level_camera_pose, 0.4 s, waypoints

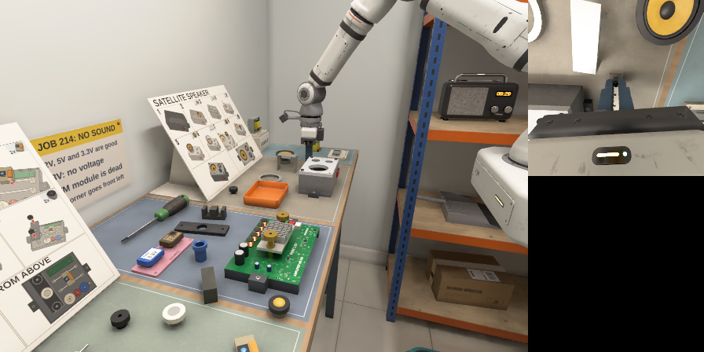R 145 328 994, 0 100 0, 21 0 98, 7. Base. Camera 357, 0 35 94, 100 1 0
R536582499500600500521500598007 B500500500

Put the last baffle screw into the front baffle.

R537569497500600500486500599000
